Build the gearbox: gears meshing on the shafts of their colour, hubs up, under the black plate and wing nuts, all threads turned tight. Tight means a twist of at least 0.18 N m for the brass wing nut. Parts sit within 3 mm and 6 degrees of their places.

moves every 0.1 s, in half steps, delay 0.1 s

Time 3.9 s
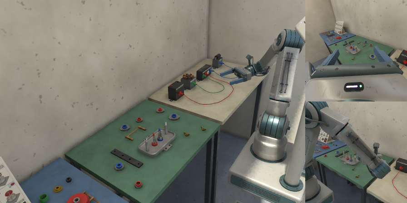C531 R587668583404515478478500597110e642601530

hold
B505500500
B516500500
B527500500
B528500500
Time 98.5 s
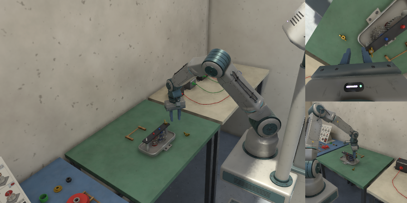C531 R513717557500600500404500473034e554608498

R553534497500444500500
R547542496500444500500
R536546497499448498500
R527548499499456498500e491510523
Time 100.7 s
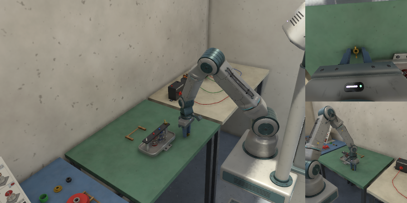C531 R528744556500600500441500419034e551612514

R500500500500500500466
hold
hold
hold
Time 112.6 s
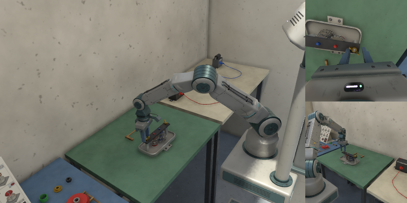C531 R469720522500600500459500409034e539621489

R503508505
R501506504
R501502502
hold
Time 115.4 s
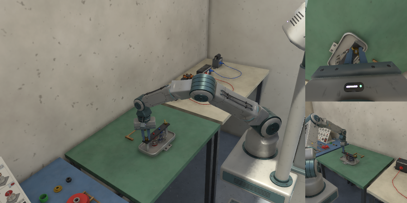C531 R470722523500600500400500495016e536626480

hold
hold
R500494500
R500482500
R501464498501500502540
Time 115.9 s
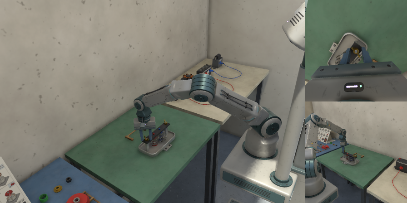C531 R470722523500600500400500496034e537626480

R502438499502500506540
R508418498503500512540
R522404496503500518500
R537406492504500522500
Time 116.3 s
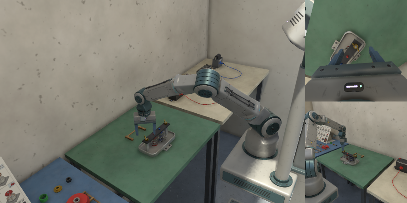C531 R470710523495600501400496496080e542620479

R549422489505500519500
R547446490504500514500e578446488
R533468491502500508500e554466492
R520482497501500504500e530482496
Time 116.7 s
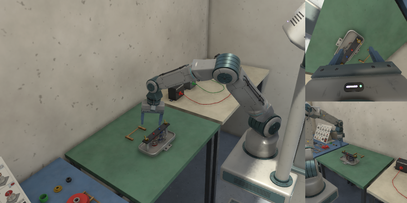C531 R479694521482598504402482495080e560605477

R510492499
hold
R500500500500500500500
hold
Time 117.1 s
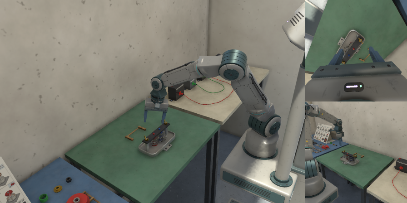C531 R482692520480598504402480495080e564603477

hold
hold
hold
hold
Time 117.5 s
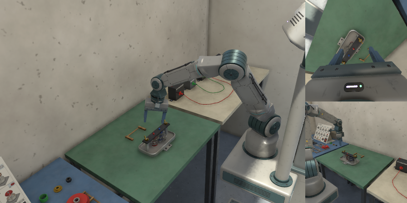C531 R482692520480598504402480495080e564603477

hold
hold
hold
hold
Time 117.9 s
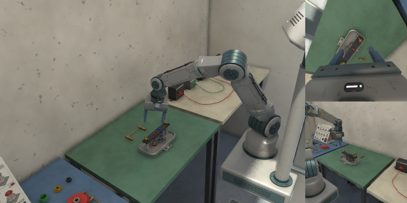C531 R482692520480598504402480495080e564603477

done
